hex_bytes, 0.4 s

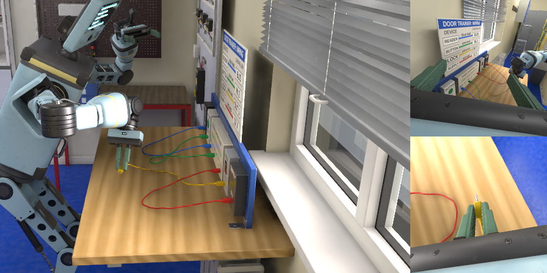R -252 655 1460, -7 85 -53, -99 -1 10, 13. L -237 321 2040, 57 7 -82, -82 15 -56, 110. Base. Camera 764, 1 35 94, 100 -4 0

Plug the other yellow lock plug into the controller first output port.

6AB65B72C9F18164FDFFF800800800800800800000800800800
